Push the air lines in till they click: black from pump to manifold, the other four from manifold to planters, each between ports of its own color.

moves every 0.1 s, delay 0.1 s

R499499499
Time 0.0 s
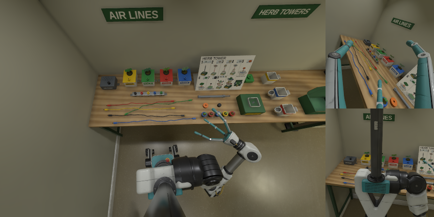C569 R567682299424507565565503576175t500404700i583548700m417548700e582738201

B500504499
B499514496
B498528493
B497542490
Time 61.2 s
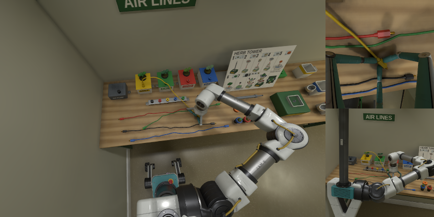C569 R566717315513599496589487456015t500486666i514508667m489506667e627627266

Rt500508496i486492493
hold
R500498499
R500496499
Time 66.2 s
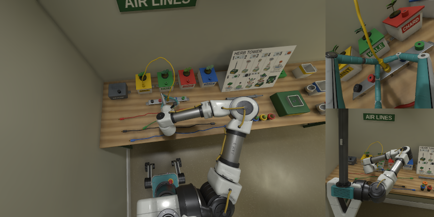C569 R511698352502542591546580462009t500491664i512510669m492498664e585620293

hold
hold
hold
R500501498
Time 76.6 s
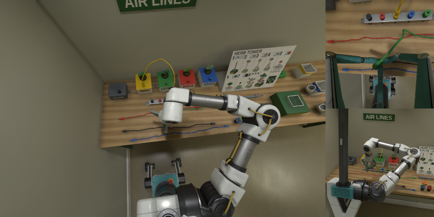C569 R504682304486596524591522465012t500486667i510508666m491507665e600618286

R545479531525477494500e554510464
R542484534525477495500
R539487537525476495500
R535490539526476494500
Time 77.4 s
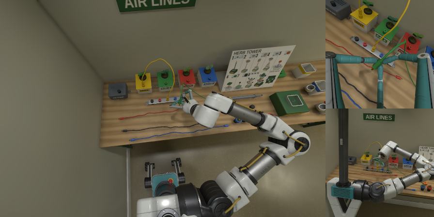C569 R527673331472574561595514526012t500486667i510508666m491507666e631630262

R505504549526476495500
R497506550525476495500i494495497e510520489
R489508551524478496500t500509495i493494496m506495496e503516500
R479510552521481496500t500510495i492493496m507494496e492511516
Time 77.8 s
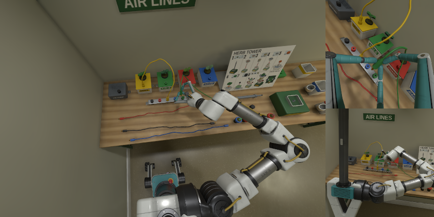C569 R528673348458558570584497553012t500486667i510508666m491507666e637639256

R471511551517485497500t500511494i492493495m508493495e483509528
R465511548512489498500e475506536
R462510543508493499500m507494496
R463509535
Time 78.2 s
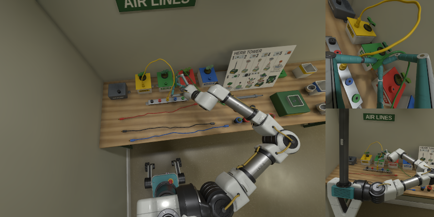C569 R518676366445544571572481567011t500486667i509508665m492507665e632641263

R465508528t500508496i495495498m504496498
R471505522
R477503516
R483501511i495494497
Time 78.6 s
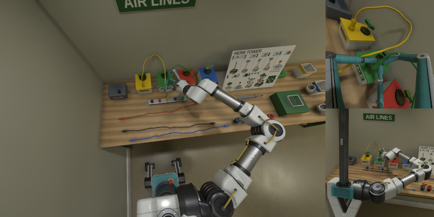C569 R508679376444543571570479568011t500486667i509508666m492507666e623642274

R488501506
R493500503
hold
R498499499
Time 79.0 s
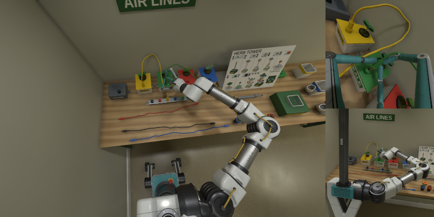C569 R504680379444543571570479568011t500486667i509508666m492507666e619642278

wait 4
R498499498
hold
hold
hold
R497504501
R495508502
R495510502
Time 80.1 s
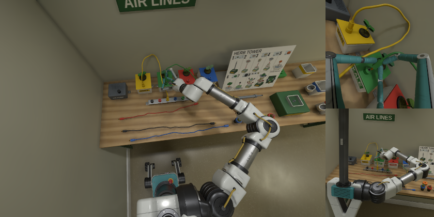C569 R504680379444543571570479568011t500486667i509508666m492507666e618642278

R497507501
R498505500
R499505499
R499505498
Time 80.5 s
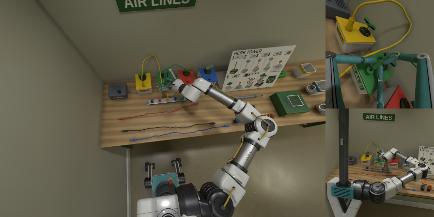C569 R503683380444543571570479568011t500486667i509508666m492507666e617644279

R500503497
R501501496
R502500495
R502500495t500510495i494494496m506494496
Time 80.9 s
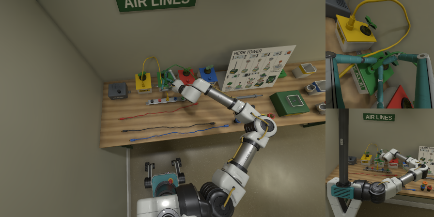C569 R503685380444542571570479568012t500486667i509508666m492507666e618644279

R502501494i493493495m507494495e504498497
R503501494501499499500t500511494i491492495m508493495
R503501493
Rt500511494
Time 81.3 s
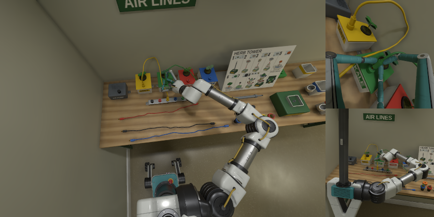C569 R504684379444542571570479568011t500486668i509508665m493507666e619644278

Rm507492494
hold
hold
R501503497t500517489i485488491m514488488
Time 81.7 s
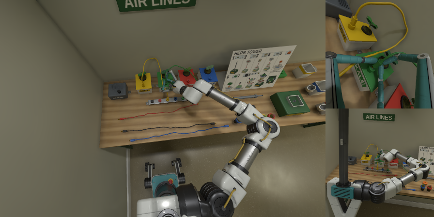C569 R504684378443542571569478569011t500487668i509508665m493508667e620643278

Rt500524483i477484484m521484481
R502505497t500524483m522484481
R502506497t500524483
R502507497
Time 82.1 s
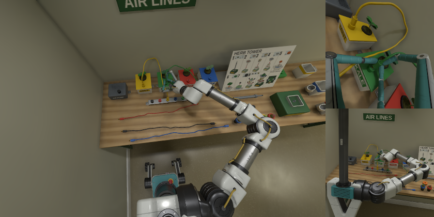C569 R504684378443542571569478569009t500488667i508508663m496508666e620643278

R502508498
R502508498
R502509498
hold
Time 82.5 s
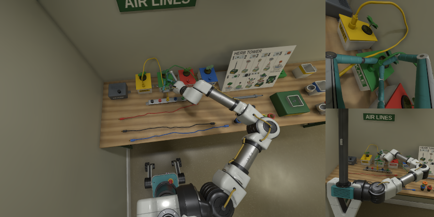C569 R505685378443542571569478569008t500488667i508508663m497508665e620644278

hold
hold
R501507498
R501508498
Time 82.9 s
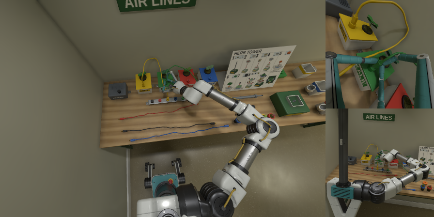C569 R505685378443542571569478569008t500488667i508508663m497508665e620644278

R502510499
R502511499
R503513499
R503515498
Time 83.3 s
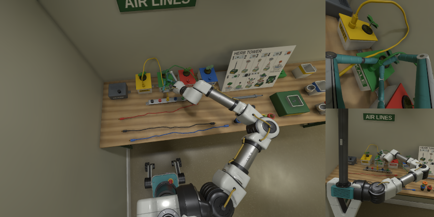C569 R505685379443542571569478569008t500488666i508508663m497508665e620644278

R503516499
R503516499
hold
hold
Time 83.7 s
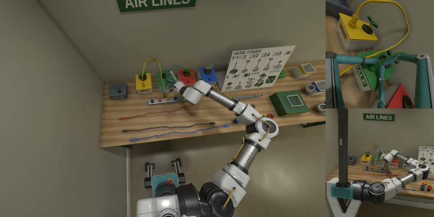C569 R505686379443542571569478569009t500488666i508508663m497508665e620645279

R504516499
hold
R504518498
R504519499
R504516499
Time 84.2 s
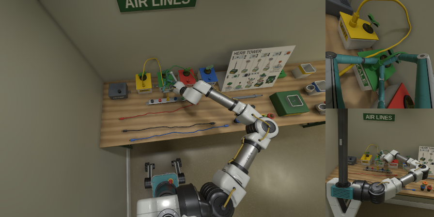C569 R505687379443542571569478569009t500488666i509508663m498508665e620645279

R505517499
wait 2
R504515499
R503513499
R502510499
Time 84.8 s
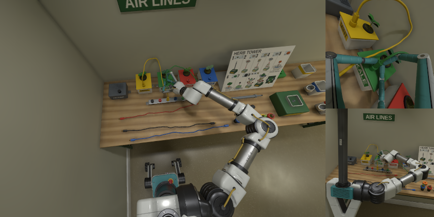C569 R505687379443542571569478569009t500488666i509508663m498508665e620645279

R501507499
R500504499
R499501499
R499499499
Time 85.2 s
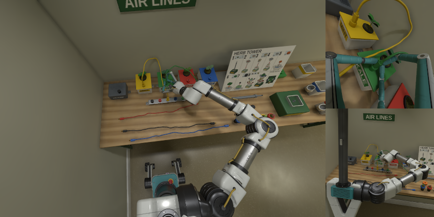C569 R505687379444543571569478569009t500488666i508508663m498508665e620645279

R499498498
R499498498
hold
Rt500522486i480485488m517484486
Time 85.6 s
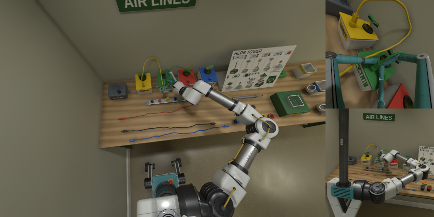C569 R504686378443543571569478569008t500488666i507508663m497508665e619645278

Rt500518489i485488492m512487489
Rt500518490m512487490
hold
Rt500516491i488489494m510489491
Rt500506495i497495498m501495496
Rt500495499i508501503m489502501
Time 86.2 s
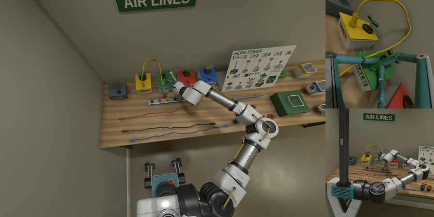C569 R504686378443542571569478569009t500487667i507508663m496508666e619645277

Rt500491501i512504504m486504502
Rt500491501i514504504m485504502
Rt500492501i512504503
Ri509503502m492501501
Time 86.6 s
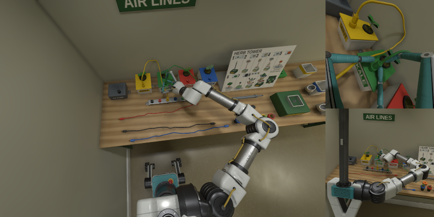C569 R504686378443542571569478569028t500478667i517510667m484511667e619645278

Ri507502502
R500500498m493500502
R502498496i503501501m492500502
R506495492t500501501
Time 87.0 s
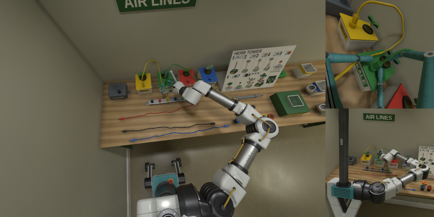C569 R504686378444542571569478569035t500475667i522512668m482512667e619644278

R511490485i501501501
R518484477499500499500t500502501
R527477468498499498500t500501500i500500501e528488470
R536473461496497495500i499499500m503500500
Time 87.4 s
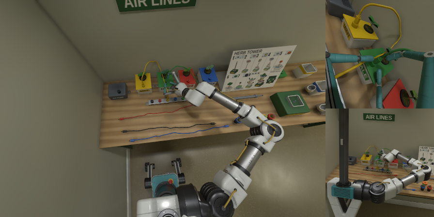C569 R509682372444543571569478569038t500477668i522513669m475512668e623643274

R544474456493495491500t500501499i498499499m505500499
R550476456491493488500i497499498
R554477457489492485500
R558479460488491484500
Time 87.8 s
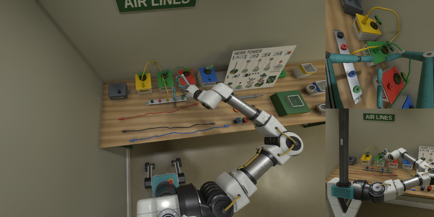C569 R524675359446554564564476573033t500478668i520512668m480512667e634639261

R561482463487490482500
R564487468486490482500
R566490472485490481500
R568495477485490480500e505494489
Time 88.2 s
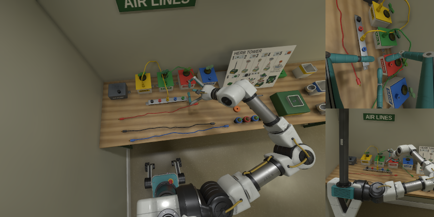C569 R545671346452572550551476583032t500478667i520511667m480512667e640639249

R569497481484489479500
R570501486484489478500
R570505490483489477500
R569510494482488476500
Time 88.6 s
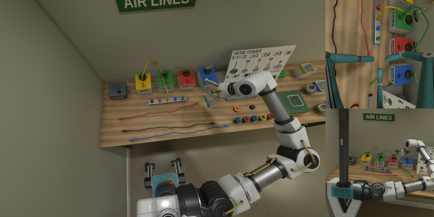C569 R569672339466589531535481592032t500478667i520511667m480512667e641637247

R566513497482488474500e486485522
R561516500482488474500
R554518502483489475500
R544519502484490477500
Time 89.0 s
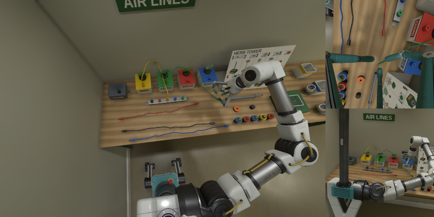C569 R592678337489599509517493598032t500478667i520511667m480512667e637633253

R534519502487492481500
R523516502491494486500
R514511501
R507507500498498496500
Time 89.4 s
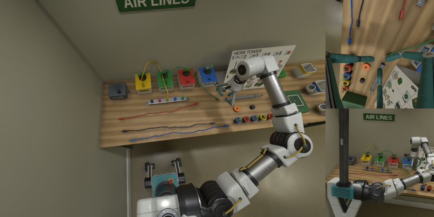C569 R605684337508599494508505600032t500478667i520511667m480512667e633631260

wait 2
R499499499
R499499499
hold
R499500500
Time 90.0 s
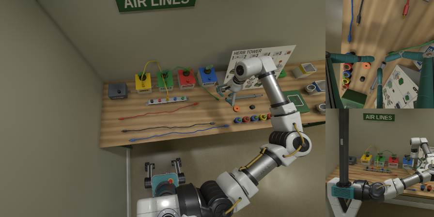C569 R606686337511599493507506600032t500478667i520511667m480512667e632631261

R499506503500503499500
R500515509500506498500
R500527516499510496500
R500537522499513496500
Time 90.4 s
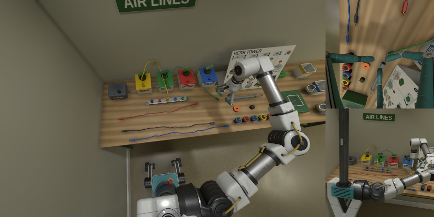C569 R607689339512599493511506599032t500478667i520511667m480512667e631631262

R500543526498514495500
R501546526499515495500
R501545522499513495500e479513526
R500543517500510496500e482513522
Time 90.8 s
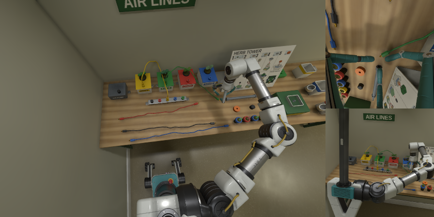C569 R607703347515598488527508596032t500478667i520511667m480512667e625634270

R500535510500506498500
R500527505
R500519500
R499512499
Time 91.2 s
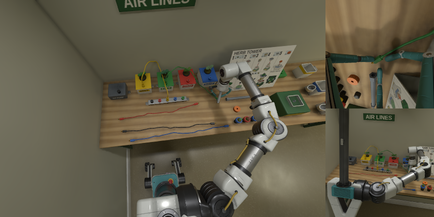C569 R608714351517598486534508594032t500478667i520511667m480512667e621638274

hold
hold
Ri501500502
Ri502500503
hold
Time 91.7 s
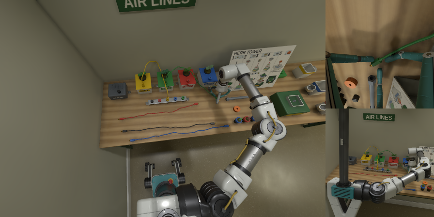C569 R608717351516598487534507594031t500478667i518511666m480512667e622639275

Ri503500504
R500501498t500505500i498498502m504497500
hold
R500502498t500505500i497498501m504497500
Rt500505500i497498502m504498500
Rt500499500m504498500
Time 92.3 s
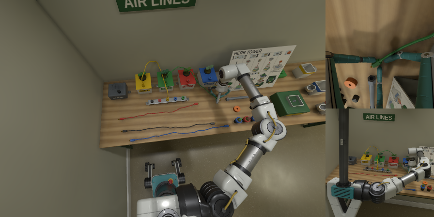C569 R608717351516598487534507594023t500482668i515509666m484509667e622639275

Rt500498500i498498502m504498500
Ri498498502m504498500
Ri498498502m504498500
Ri498498502m504498500
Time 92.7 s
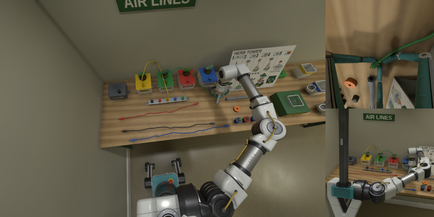C569 R608717351516598487534507594017t500482668i512507665m489506667e622639275

Ri498498502m504497500
Ri497498502m500499500
Rt500503498i500500501m502499498
Rt500507496i496498498m506496495
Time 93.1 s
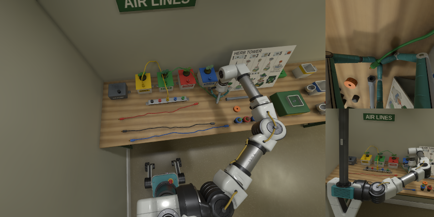C569 R608718351516598487534507594012t500481668i508505666m492505668e622639275

Rt500511494i492495495m511494493
R500500498500500499500t500511495m510493494
R500499498
hold
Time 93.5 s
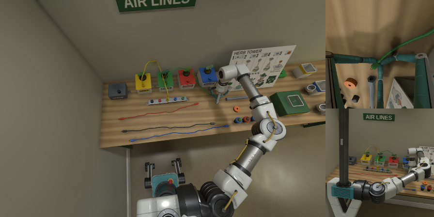C569 R608718351517598487534507594008t500484666i507505664m495505666e622639275

hold
R500498499
R500496499
R500491499
R499484499t500506498i496497499m505494497
R498472498
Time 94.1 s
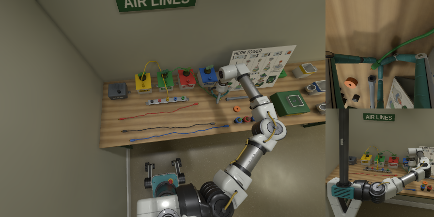C569 R608717351517598486534507594008t500484666i507505664m495505666e622639274

R497459498501501501500t500506497
R496445498504501503500
R494432498506503506500
R491424497510504510500
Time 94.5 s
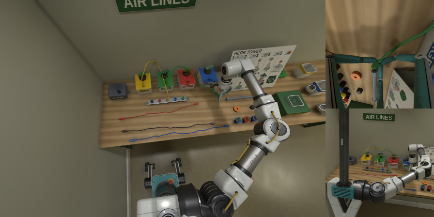C569 R607706351516598488535506593008t500484667i506505665m495505666e622635273

R488420496514506513500
R485420494517507516500e519483473
R481421494520508518500
R476425493521508520500t500508496i495496497m506494496
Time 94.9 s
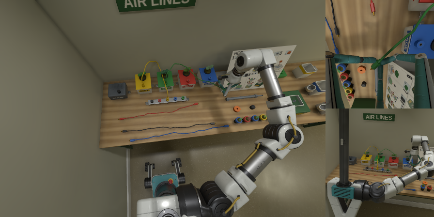C569 R603681351502600502540497591008t500484667i506505665m495505666e627629266

R472430492522509522500t500506496i496497497m505494496
R468437492523509522500t500507496i495496496m506494495
R465444491524509523500t500508496i494495496m508493495
R462454491524509523500t500509495i493495495m508493494
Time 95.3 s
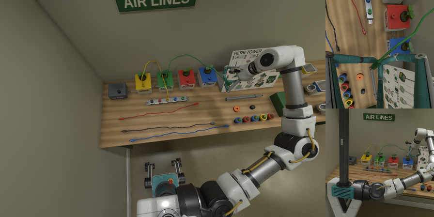C569 R594659351483596524550487586008t500484666i506505665m495505666e634628256

R460464491524510523500
R458474492524510523500
R456484492524509523500m508493495
R453495492523508522500
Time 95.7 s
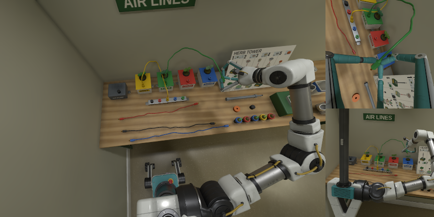C569 R579643351464575555565478573008t500484666i506505665m495505666e642634244

R450507493521507520500
R447520494516505516500
R445534495511503511500t500508497i495496497m506494496
R447547498507502507500t500506497i497497498m504495497
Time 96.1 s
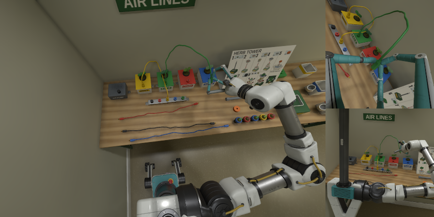C569 R563642351456550574577478560008t500484666i506505665m495505666e646642235

R451558500e498502511
R458565503
R465568505
R472567506
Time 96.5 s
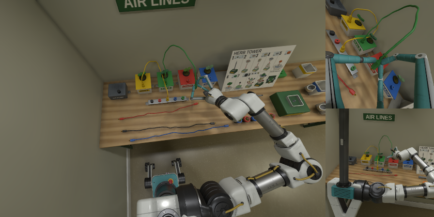C569 R547660352455543578579479557008t500484666i506505665m495505666e646643237

R478562506
R484554505
R488545505
R492536505
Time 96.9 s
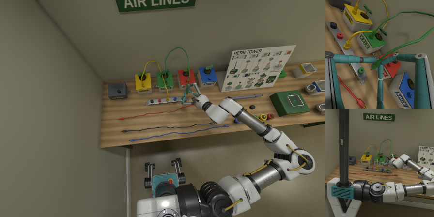C569 R539681354454543578579479558008t500484666i506505665m495505666e643645244

R494528504e494504511
R496521503
R497515501
R497510500
